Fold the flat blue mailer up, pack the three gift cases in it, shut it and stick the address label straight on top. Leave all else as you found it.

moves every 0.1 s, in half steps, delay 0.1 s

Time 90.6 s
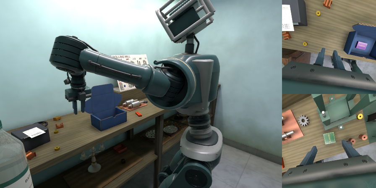C515 R547589576490598515578498562082e624536546 L424577437489599512572500570026e454503362

hold
hold
hold
R498498499
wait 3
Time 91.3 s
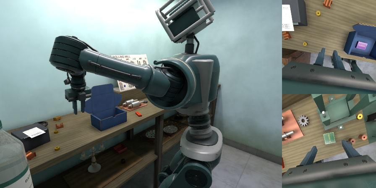C515 R547589575490598516578498562082e624536546 L424577437489599512572500570026e454503362

R494522506500500500492
R492544511
R492554514
R493554512
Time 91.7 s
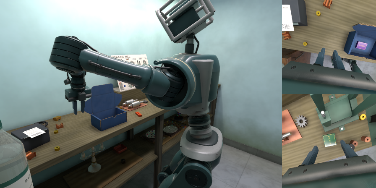C515 R545596577490598516578498562074e622534548 L424577437489599512572500570026e454503362

R495550509499502502500
R497542505
R499538502500500500500
R500534500
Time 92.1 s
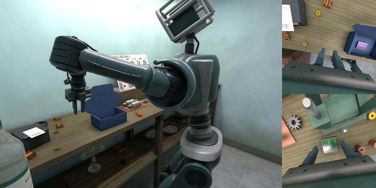C515 R545605579490598515579498561074e620533549 L424577437489599512572500570026e454503362

R500520500
R500506500
hold
R500500500500500500478
hold
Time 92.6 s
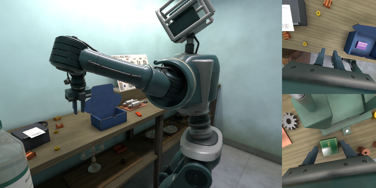C515 R545609579490598515579498562074e619533550 L424577437489599512572500570026e454503362

hold
hold
hold
hold
R500500500500500500496
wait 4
R500468500
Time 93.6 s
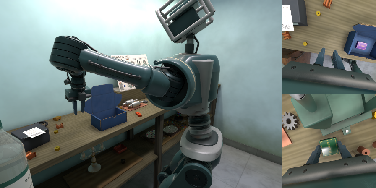C515 R545609579490598515579498562054e619533550 L424577437489599512572500570026e454503362

R499436497e516514488
R498420495e515512490
R492418489e504504497
R476430469
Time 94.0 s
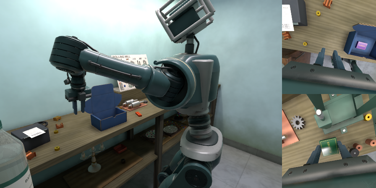C515 R544595578490598515579498562054e621534548 L424577437489599512572500570026e454503362

R459448446500498500500
R446470428500496500500
R440488418
R437496414500498500500
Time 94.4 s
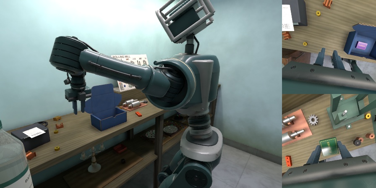C515 R536586568490598515578498563054e617532552 L424577437489599512572500570026e454503362

R437498414500496500500
R437498414
R436496416498496499500e408464528
R437496414
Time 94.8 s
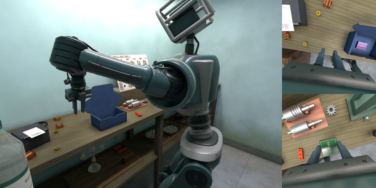C515 R520585547490598516576498564054e595524561 L424577437489599512572500570026e454503362

R436494416499498502500
R437496414499496502500
R436496416
R436496416500498500500e381472484
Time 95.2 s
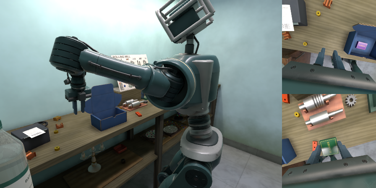C515 R506584528490598515575498566054e570518562 L424577437489599512572500570026e454503362

R436496416500496500500e384474474
R436494416e391480466
R437494414497496501500e393486454
R437496414
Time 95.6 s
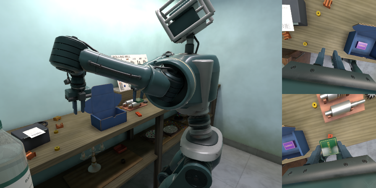C515 R494583512489598515574498568054e550514557 L424577437489599512572500570026e454503362

R439496419
R449496434500498500500
R463496451
R482498474499498502500
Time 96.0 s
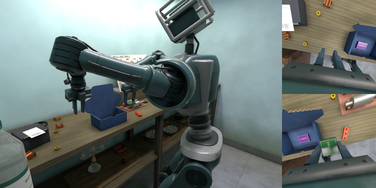C515 R480582493490598514572498569054e528513544 L424578437489599512572500570026e454503362

R495500493
hold
hold
hold
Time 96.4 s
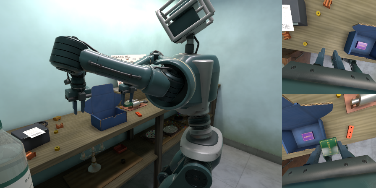C515 R478582491489598514572499569054e528513543 L424577437489599512572500570026e454503362

hold
R474504488
R449510477
R429514467
R420516464
